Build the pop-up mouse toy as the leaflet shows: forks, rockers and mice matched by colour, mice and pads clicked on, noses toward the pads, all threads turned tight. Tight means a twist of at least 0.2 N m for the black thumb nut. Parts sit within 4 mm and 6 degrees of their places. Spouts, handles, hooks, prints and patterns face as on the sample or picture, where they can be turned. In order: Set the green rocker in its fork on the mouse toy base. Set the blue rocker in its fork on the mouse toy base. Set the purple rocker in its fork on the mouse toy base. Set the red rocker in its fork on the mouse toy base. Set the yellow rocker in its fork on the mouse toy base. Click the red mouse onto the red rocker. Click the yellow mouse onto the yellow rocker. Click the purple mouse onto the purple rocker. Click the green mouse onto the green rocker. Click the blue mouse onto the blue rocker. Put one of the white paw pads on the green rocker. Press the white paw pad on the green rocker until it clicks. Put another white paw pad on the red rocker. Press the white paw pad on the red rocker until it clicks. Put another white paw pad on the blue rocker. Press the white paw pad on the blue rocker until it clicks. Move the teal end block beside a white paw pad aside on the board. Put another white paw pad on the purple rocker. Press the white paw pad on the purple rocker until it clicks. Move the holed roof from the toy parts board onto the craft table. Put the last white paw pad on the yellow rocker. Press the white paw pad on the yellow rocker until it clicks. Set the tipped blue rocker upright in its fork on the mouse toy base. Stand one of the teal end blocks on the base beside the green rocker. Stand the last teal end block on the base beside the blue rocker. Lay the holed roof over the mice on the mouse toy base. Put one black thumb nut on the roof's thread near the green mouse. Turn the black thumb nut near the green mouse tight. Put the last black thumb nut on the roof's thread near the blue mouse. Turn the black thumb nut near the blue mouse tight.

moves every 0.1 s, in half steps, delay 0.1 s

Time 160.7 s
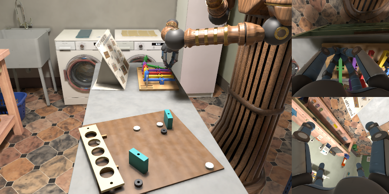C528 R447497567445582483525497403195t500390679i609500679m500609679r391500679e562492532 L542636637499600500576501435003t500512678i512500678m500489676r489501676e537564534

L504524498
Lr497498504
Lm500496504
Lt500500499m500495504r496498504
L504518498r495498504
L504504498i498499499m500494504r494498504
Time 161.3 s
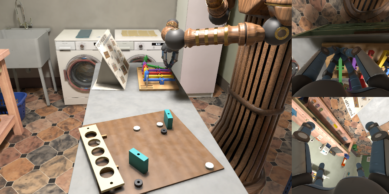C528 R447497567445582483525497403195t500390679i609500679m500609679r391500679e562492532 L542635637499600500576501435004t500513679i514500680m500490678r490501678e537564534

L499490498m500494504
L490478498m500494503r494499503
L488464497t500499500m500497502r497499502
L495454494i499500500m500501499r501501499e494474492
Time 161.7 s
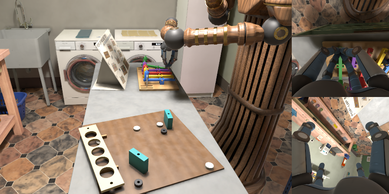C528 R447497568445582483525497403195t500390679i609500679m500609679r391500679e562492533 L540632637500600500576500435009t500513679i513499679m500484681r485499681e537563534

L499452485t500505500i506500500m500497498r496501498e491472482
L495454471t500511500i511500500m500492497r491501497
L489466454t500516500i516500500m500485499r485500499
L485484436t500513500i514501500m500486500r487500500
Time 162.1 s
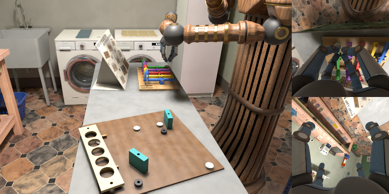C528 R447496567445582483525497403195t500390679i609500679m500609679r391500679e563492532 L539622633500600500576501435020t500520679i519499678m500481679r480500679e535557530

L481496418m500491500e485502421
L476500401e486502405
L471500387e491508392
L469500378e497506380
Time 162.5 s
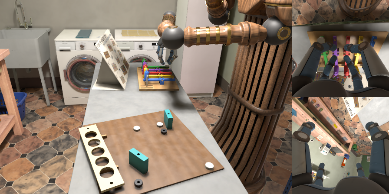C528 R447497567445582483525497403195t500390679i609500679m500609679r391500679e563492533 L533621614499600501576501435041t500530679i530500679m500470679r470500679e531557513

L469500373499498498500e504504377
L468500371e512504375
L468500371
L467498374
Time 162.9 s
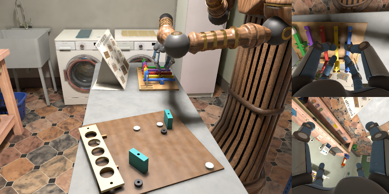C528 R447497567445582483525497403195t500390679i609500679m500609679r391500679e563492533 L526621586500600501577501436041t500530679i530500679m500469679r470500679e532558485

L467498374e532500390
L467500374497498499500e538496389
L465500375e544498395
L465498375e550502399
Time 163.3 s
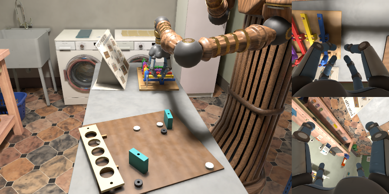C528 R447497567445582483525497403195t500390679i609500679m500609679r391500679e563492532 L518621557500600501577501436041t500530679i530500679m500469679r470500679e540559459

L467498374e554498404
L467500374498498501500e555496415
L466500377e557496420
L466498377e557496429
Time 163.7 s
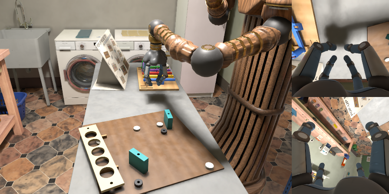C528 R447497567445582483525497403195t500390679i609500679m500609679r391500679e563492533 L510621529500600501578501437041t500530679i530500679m500469679r470500679e552559437

L466498377e556494436
L466498377e558496440
L466498377e555496448
L467498378498498501500e548496457
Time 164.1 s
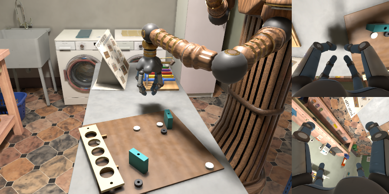C528 R447496567445582483525497403195t500390679i609500679m500609679r391500679e563492533 L502621500500600501578501437041t500530679i530500679m500469679r470500679e566558421

L468500380e545498464
L470498384e540492468
L473498396
L476502412498498501500
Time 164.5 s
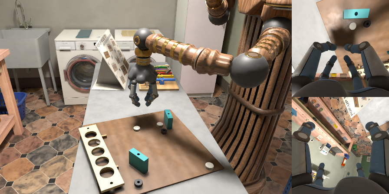C528 R447497567445582483525497403195t500390679i609500679m500609679r391500679e563492533 L495621473500600501578501438041t500530679i530500679m500469679r470500679e577556411

L480518430
L486546447
L490562465e504530503
L496560482e500524504
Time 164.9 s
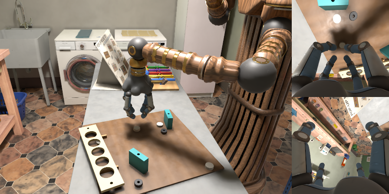C528 R447497567445582483525497403195t500390679i609500679m500609679r391500679e562492533 L491629458500600501579500438041t500530679i530500679m500469679r470500679e582559408

L499540494
L503516501
L502500504498500501500
hold
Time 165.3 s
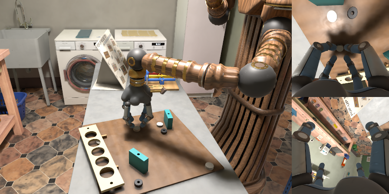C528 R447497567445582483525497403195t500390679i609500679m500609679r391500679e563492533 L491636456500600501579500438041t500530679i530500679m500469679r470500679e583563408

hold
hold
hold
L501498506
hold
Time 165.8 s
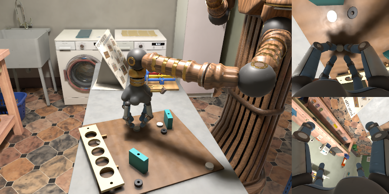C528 R447497567445582483525497403195t500390679i609500679m500609679r391500679e563492533 L490636457500600500579500438041t500530679i530500679m500469679r470500679e583563408

hold
hold
L501504502
L501514502
L502526504
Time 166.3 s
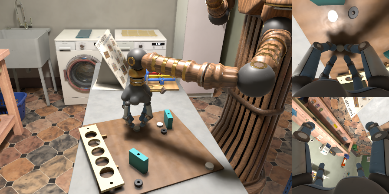C528 R447497567445582483525497403195t500390679i609500679m500609679r391500679e563492533 L490637457500600500579500438041t500530679i530500679m500469679r470500679e583563408

L502534504t500498500i498500500m500502500r503500500
L504530503t500495500i496500500m500504500r506500500
L504518503i496500500m500504500
L501506502t500499500i498500500m500502500r501500499
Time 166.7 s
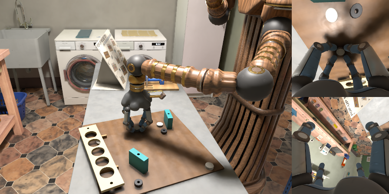C528 R447497567445582483525497403195t500390679i609500679m500609679r391500679e563492533 L490643457500600500579500438038t500529679i529500679m500471679r472500679e583567409

Lt500497499i495500498m500505498r505500498
Lt500494497i491500496m500509496r510500496
Lt500492497i489500495m500512495r513500495
L502500504i491500496m500509496
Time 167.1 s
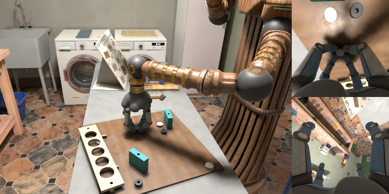C528 R447497567445582483525497403195t500390679i609500679m500609679r391500679e563492533 L490644457500600500579500438028t500524678i524500677m500476677r477500677e583568409

Lr508500496
Lt500496498r508500496
hold
Lm500507497
hold
L502496504
L502476504
L503448507e493474499
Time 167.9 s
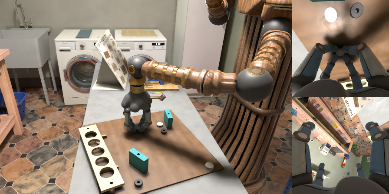C528 R447497567445582483525497403195t500390679i609500679m500609679r391500679e563492533 L490644457500600500579500438025t500523677i523500677m500478677r479500677e583568409

L508418516e493454494
L512402530e487454500
L516416548e481464507
L522444565e480474509
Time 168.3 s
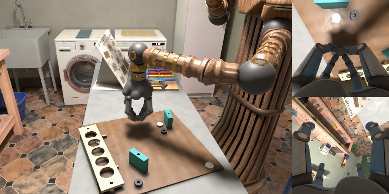C528 R447497567445582483525497403195t500390679i609500679m500609679r391500679e563492533 L492629460500600500579500438025t500523677i523500677m500478677r479500677e582559408

L528472584
L532490600
L538498615500502500500e458510533
L543498625e453508537
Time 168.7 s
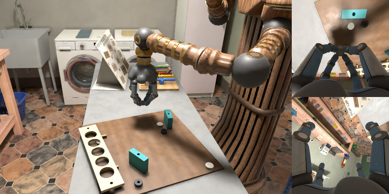C528 R447497567445582483525497403195t500390679i609500679m500609679r391500679e562492533 L497621478500600500579500438025t500523677i523500677m500478677r479500677e577556411

L544496632e446506545
L544498632e440506555
L543498630502502499500e440506559
L545498629
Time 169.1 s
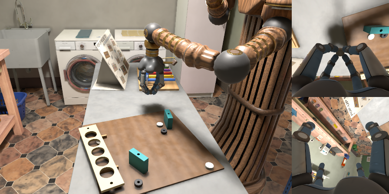C528 R447497567445582483525497403195t500390679i609500679m500609679r391500679e563492533 L507621506499600499578500438025t500523677i523500677m500478677r479500677e565557421

L545498629
L543498630e437510583
L543498630502502499500e437500592
L543498630
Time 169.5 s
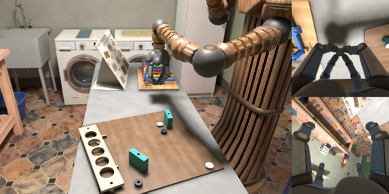C528 R447497567445582483525497403195t500390679i609500679m500609679r391500679e563492532 L516621534499600500578500437025t500523677i523500677m500478677r479500677e551558438

L543498630
L545496629
L545498629500502500500e456498613
L544498627e463496615
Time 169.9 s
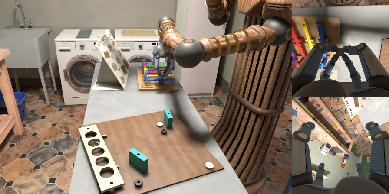C528 R447497567445582483525497403195t500390679i609500679m500609679r391500679e563492533 L526620563500600500577500437025t500523677i523500677m500478677r479500677e539559461

L543498625e472502615
L541498620e480504613
L536498605503502501500e488500596
L532498587e494500582
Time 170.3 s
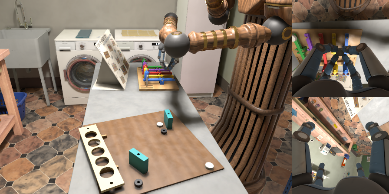C528 R447497567445582483525497403195t500390679i609500679m500609679r391500679e563492532 L535620591500600499577499436025t500523677i523500677m500478677r479500677e532558489

L525500568e498504563
L519506551e501506544
L513520532
L508528516
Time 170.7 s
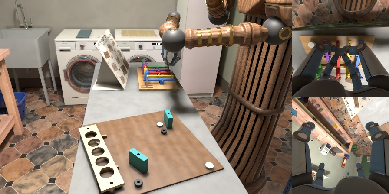C528 R447497567445582483525497403195t500390679i609500679m500609679r391500679e563492532 L541621607500600499576500435025t500523677i523500677m500478677r479500677e531558505

L504520505
hold
hold
L502498499
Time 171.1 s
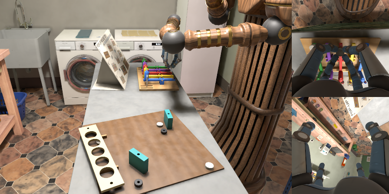C528 R447497567445582483525497403195t500390679i609500679m500609679r391500679e563492532 L541625609500600500576500435025t500523677i523500677m500478677r479500677e531560507

hold
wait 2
L503500496
hold
hold
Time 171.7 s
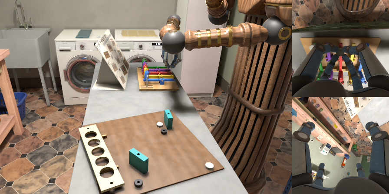C528 R447497567445582483525497403195t500390679i609500679m500609679r391500679e563492532 L541625609500600500576500435025t500523677i523500677m500478677r479500677e531560507

L502498499
hold
L502504499501500502500
L504516498501500506500
L504524498501500506500
L502530499500500504500
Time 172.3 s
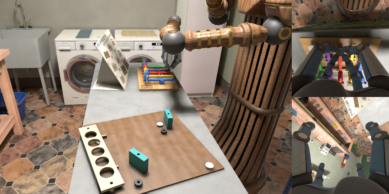C528 R447497567445582483525497403195t500390679i609500679m500609679r391500679e563492532 L541627609498600500576502435025t500523677i523500677m500478677r479500677e532561506

L502528499m500506497r509500495
L502520499e501506497
L504512498
hold
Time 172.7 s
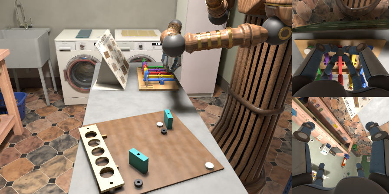C528 R447497567445582483525497403195t500390679i609500679m500609679r391500679e563492532 L541633609496600500576503435025t500523677i523500677m501478677r479500677e532564506

hold
hold
Lt500498499i495500498m500504498r505500498
Lt500499500i499500500m500501500r501500500
Lt500501500i501500500m500499500r499500500
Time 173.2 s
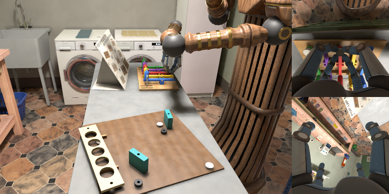C528 R447497567445582483525497403195t500390679i609500679m500609679r391500679e563492532 L541633609496600500576503435025t500523677i523500677m501478677r479500677e532564506

Lt500502500i502500500m500498500r499500500
Li502500499m500498499r498500499
Lt500502500i502500500m500498500
Lt500502500i502500500m500498500r498500500
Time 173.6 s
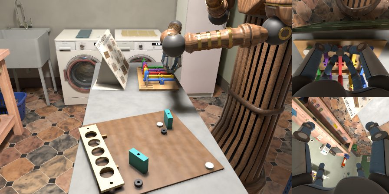C528 R447497567445582483525497403195t500390679i609500679m500609679r391500679e563492532 L541633609496600500576503435029t500525678i525500677m501476677r477500677e532564506

Lt500503500m500498501r496500501
L502496499t500503501i502500501m500497501r495500501
L502488499t500503501i502500501m500497501r496500501
L502482499t500498501i499500501m499501501r502500501
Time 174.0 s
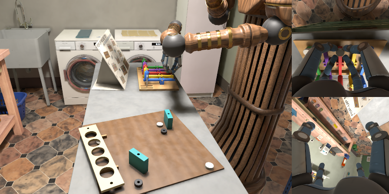C528 R447497567445582483525497403195t500390679i609500679m500609679r391500679e563492532 L541633609496600500576503435034t500528678i527500677m501474677r474500678e532564506

L502482499t500496501i497500501r503500501
L504486500m500503501
L504490500t500495500i496500500m500504500r505500500
L504494500t500494500i495500500m500504500r505500500
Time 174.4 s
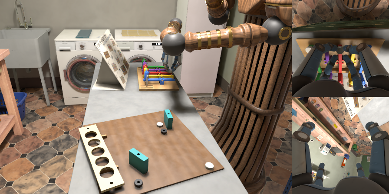C528 R447497567445582483525497403195t500390679i609500679m500609679r391500679e563492532 L542630609496600500576503435031t500525679i526500679m500474679r474500679e532562506

L504496500i495500500m500505500r505500500
L506498499t500495500i495500500m500505500r505500500
L506500499t500494500i495500500m500505500r505500500
L504502500t500494500i495500500m500505500r505500500
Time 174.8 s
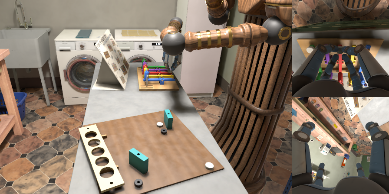C528 R447497567445582483525497403195t500390679i609500679m500609679r391500679e563492532 L542629609496600500576503435020t500519679i521500679m500479679r480500679e532562506

L503502501t500494500i495500500m500505500r506500500
L502504499i494500500m500505500r506500500
L502508499t500498499i498500499m500502499r502500499
L504510500t500494496i491500495m500509495r509500495
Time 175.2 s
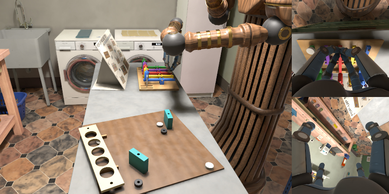C528 R447497567445582483525497403195t500390679i609500679m500609679r391500679e563492532 L542630609496600500576503435008t500512679i515500679m500484679r486500680e532563506

L511514499t500500499i498500500m500503500r502500500
L515516499r501500500
L513518500t500501501i499500501
L509518500e501506497
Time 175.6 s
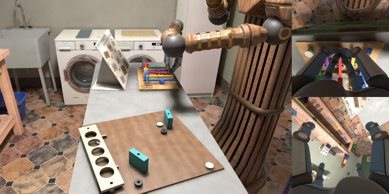C528 R447497567445582483525497403195t500390679i609500679m500609679r391500679e563492532 L544633609496600500576503435005t500512679i513500679m500487679r487500679e532565507

L504518500
L504522498
L504526498
L504528498r501499501
